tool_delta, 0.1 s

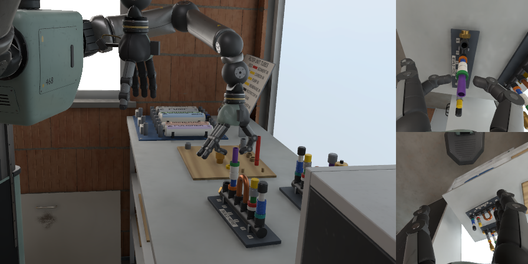R -140 212 1057, 0 100 0, 20 0 98, 126, tips 0 -75 145, 23 74 147, 0 74 147, -23 74 147. L 117 408 1244, 2 99 -15, 95 3 30, 36, tips 0 29 128, 23 -93 137, 0 -25 130, -23 -93 137. Base. Camera 573, 1 27 96, 100 -4 0

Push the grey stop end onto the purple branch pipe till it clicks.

R501500500500500500500 L547502485501499501501t500499501i500492494m500499500r500494495 B500500500
